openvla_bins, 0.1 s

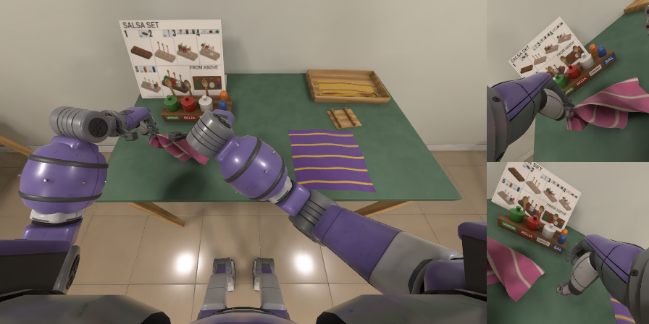R -79 -87 530, -8 33 94, 13 -93 34, 53, tips 15 13 124, 21 81 125, 4 81 125, -13 81 122. L -306 -100 556, 1 37 93, -10 92 -37, 0, tips 14 -41 125, 21 -52 126, 4 -50 125, -12 -47 121. Base. Head 0 60. Camera 552, 0 -50 -87

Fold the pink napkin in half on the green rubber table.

122 130 131 127 128 132 143 128 128 128 128 128 128 128 128 128 128 128 128 128 127 127 128 129 130 1 128 128 128 128 128 128 128 128 128 128 128 128 128 128 128 128 128
